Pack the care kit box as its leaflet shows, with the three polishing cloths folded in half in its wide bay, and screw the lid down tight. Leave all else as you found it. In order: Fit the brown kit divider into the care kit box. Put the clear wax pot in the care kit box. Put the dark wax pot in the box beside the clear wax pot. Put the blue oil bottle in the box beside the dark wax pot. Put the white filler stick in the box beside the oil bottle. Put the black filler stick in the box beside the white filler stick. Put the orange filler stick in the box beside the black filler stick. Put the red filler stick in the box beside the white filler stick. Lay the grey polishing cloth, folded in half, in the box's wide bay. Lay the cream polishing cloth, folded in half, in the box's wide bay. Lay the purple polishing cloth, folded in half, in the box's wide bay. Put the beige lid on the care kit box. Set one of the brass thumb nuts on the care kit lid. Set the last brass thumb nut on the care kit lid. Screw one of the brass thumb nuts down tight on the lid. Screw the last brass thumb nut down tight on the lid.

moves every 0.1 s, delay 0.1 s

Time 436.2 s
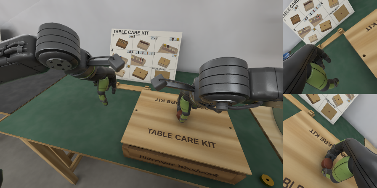C539 R537572315499600501519499598021t516526624i524563625m508561625r490543556l478542551e608533277 L475564328500600500478500403030t515484625i515422625m506456574r490460566l478461560e396535297

hold
R500498498500499500500
hold
Rt500532488i498488496m497482490
hold
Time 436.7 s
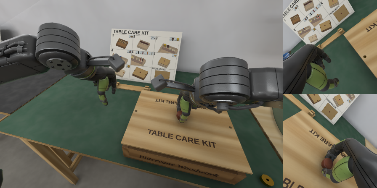C539 R537572315499600501518499598021t516526624i524563625m508561625r490543556l478542551e608533277 L475564328500600500478500403030t515484625i515422625m506456574r490460566l478461560e396535297

R501498499
hold
hold
hold
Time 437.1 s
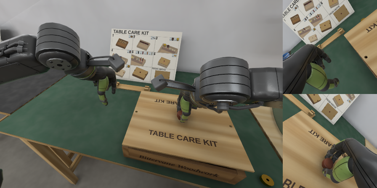C539 R537572315499600501518499598020t515526624i524563625m503559624r490543556l478542551e608533277 L475564328500600500478500403030t515484625i515422625m506456574r490460566l478461560e396535297

R500498499
R499498499
hold
hold
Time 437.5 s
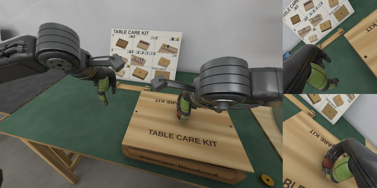C539 R537572315499600501518499598020t515526624i524563625m503559624r490543556l478542551e608533277 L475564328500600500478500403030t515484625i515422625m506456574r490460566l478461560e396535297

R500498499
Rt500531488i498487496m502484492
hold
hold
hold
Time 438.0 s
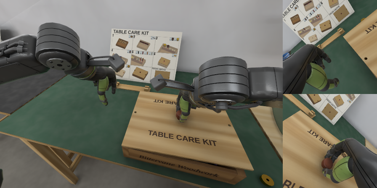C539 R536572315499600501518499598020t515526624i524563626m507560624r490543556l478542551e608533277 L475564328500600500478500403030t515484625i515422625m506456574r490460566l478461560e396535297

R500499499500501499500
hold
Rt505531488i498488496
hold
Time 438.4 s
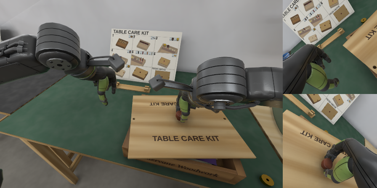C539 R536572316500600501519499598020t511527624i524562625m508560625r490543556l478542551e607533278 L475564328500600500478500403030t515484625i515422625m506456574r490460566l478461560e396535297

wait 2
Rt506531488
R501497499501500499500
R501495499
R500494500501500499500t507531488i497488496
R500494502
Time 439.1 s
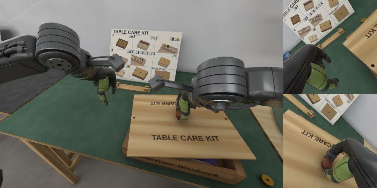C539 R536572316501600501519498598020t513527624i525563625m508560625r490543556l478542551e607532278 L475564328500600500478500403030t515484625i515422625m506456574r490460566l478461560e396535297

R501495503501500500500
R501496504501500500500
R502497504501500499500
R502498504
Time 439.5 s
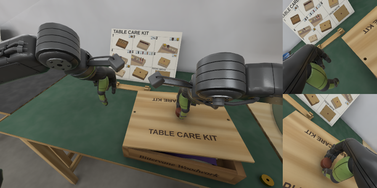C539 R537570317502600503519497598020t516527624i525564626m508559624r490543556l478542551e606532278 L475564328500600500478500403030t515484625i515422625m506456574r490460566l478461560e396535297

R501498505
R501498505
R501498504
R502498504500500499500
